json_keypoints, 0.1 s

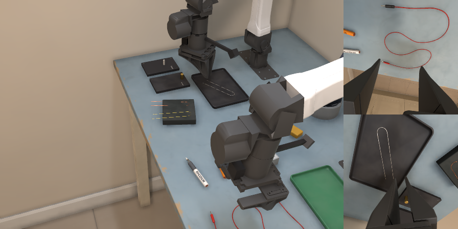R 299 -213 69, 0 -2 -100, 77 64 -1, 17. L 398 295 115, 9 -5 -99, -1 100 -5, 75. Camera 743 718 771, -25 -72 -65, -94 33 -1
{"right": {"points": [298.5, -210.4, 188.5, 284.4, -224.7, 68.8, 312.9, -201.2, 68.3]}, "left": {"points": [386.9, 300.5, 234.6, 397.8, 342.1, 112.9, 398.4, 247.2, 117.6]}}

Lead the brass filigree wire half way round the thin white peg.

{"right": {"points": [329.5, -191.9, 195.1, 316.3, -208.4, 75.5, 341.7, -181.6, 74.7]}, "left": {"points": [386.9, 300.4, 234.6, 397.9, 342.0, 112.9, 398.4, 247.1, 117.6]}}
